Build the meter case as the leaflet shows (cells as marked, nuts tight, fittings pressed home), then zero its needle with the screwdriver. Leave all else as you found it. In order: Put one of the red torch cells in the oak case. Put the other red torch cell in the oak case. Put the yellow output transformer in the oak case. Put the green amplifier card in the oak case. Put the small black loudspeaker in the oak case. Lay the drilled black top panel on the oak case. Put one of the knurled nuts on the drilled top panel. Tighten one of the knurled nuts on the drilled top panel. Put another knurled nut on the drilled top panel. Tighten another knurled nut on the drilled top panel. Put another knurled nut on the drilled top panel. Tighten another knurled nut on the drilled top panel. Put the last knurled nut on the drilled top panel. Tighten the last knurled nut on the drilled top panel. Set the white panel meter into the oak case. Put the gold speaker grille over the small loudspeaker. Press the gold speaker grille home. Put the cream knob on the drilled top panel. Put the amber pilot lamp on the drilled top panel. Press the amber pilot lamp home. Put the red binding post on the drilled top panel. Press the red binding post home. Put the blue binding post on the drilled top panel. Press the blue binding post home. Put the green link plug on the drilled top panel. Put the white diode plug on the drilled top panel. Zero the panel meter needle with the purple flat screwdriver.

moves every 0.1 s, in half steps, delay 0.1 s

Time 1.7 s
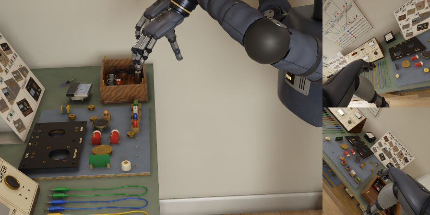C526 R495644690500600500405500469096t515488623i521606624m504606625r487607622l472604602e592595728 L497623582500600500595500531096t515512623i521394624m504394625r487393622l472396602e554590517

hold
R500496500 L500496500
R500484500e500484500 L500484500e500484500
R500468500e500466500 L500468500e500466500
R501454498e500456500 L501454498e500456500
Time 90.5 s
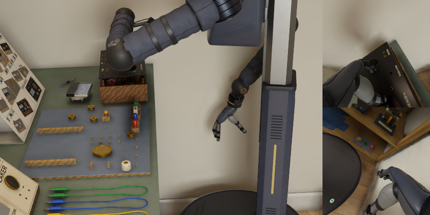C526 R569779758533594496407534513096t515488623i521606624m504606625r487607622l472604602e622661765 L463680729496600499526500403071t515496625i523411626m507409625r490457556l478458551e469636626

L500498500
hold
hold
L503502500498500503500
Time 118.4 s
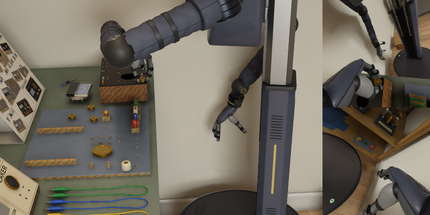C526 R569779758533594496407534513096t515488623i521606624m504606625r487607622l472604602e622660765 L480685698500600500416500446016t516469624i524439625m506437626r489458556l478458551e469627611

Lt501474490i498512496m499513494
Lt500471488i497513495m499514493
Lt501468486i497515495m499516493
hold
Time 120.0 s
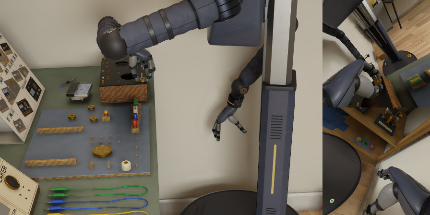C526 R569779758533594496407534513096t515488623i521606624m504606625r487607622l472604602e622660765 L480685699501600500401501489015t517468624i524438625m506438625r490457555l478458551e466626623

Lt499468486m499515493
L502498501500504500500
L502498501500522500500
L500500503500538500500
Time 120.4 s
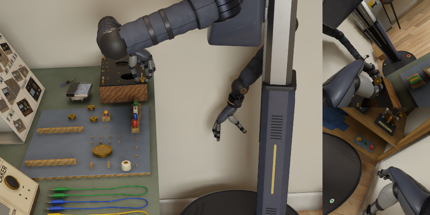C526 R569779758533594496407534513096t515488623i521606624m504606625r487607622l472604602e622660765 L480685699500600500400500496015t517468624i525439625m505438625r490457555l478458551e465626625

L500498503499530502500
hold
Lt497469486
hold
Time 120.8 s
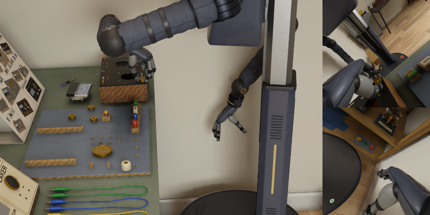C526 R569779758533594496407534513096t515488623i521606624m504606625r487607622l472604602e622660765 L480685699500600500400500509015t517468624i525439625m505438625r490457555l478458551e465626628

L502498501500504500500
L502498501500522500500
L500498503500538500500
L500498503500528500500e495490526
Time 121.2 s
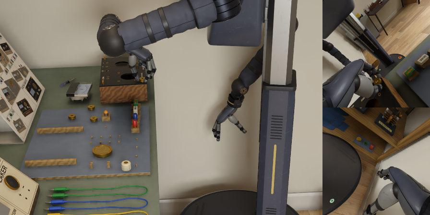C526 R569779758533594496407534513096t515488623i521606624m504606625r487607622l472604602e622660765 L480685699500600500402500519015t515468624i525439625m505437625r490457555l478458551e465625630

hold
L502498501500502500500
hold
L502498501500504500500
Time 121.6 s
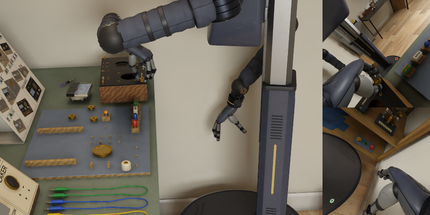C526 R569779758533594496407534513096t515488623i521606624m504606625r487607622l472604602e622660765 L480685699500600500404500527015t515468624i525439625m505437625r490457555l478458551e464624633

L502498501500522500500
L503498502500538500500
L502498504500530500500
hold
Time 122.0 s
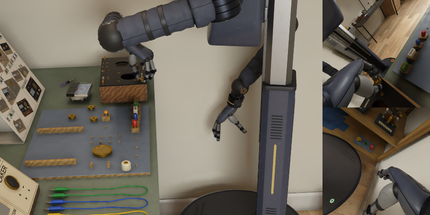C526 R569779758533594496407534513096t515488623i521606624m504606625r487607622l472604602e622660765 L480685699500600500410500543015t515468624i525439625m505437625r490457555l478458551e464624636

hold
L502498501500522500500
L503498502500540500500e495480532
L503498502500530500500
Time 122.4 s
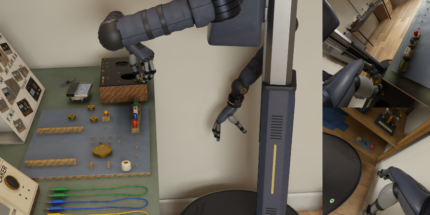C526 R569779758533594496407534513096t515488623i521606624m504606625r487607622l472604602e622660765 L480685699500600500418500557015t516468624i525439625m505437625r490457555l478458551e463622641

L503498502500512500500
hold
hold
L502498501500522500500
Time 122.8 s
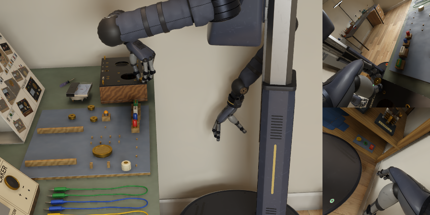C526 R569779758533594496407534513096t515488623i521606624m504606625r487607622l472604602e622660765 L480685699500600500421500561015t516468624i525439625m505437625r490457555l478458551e463621642

L502498501500540500500
L502498501500530500500
L502498501500512500500
hold
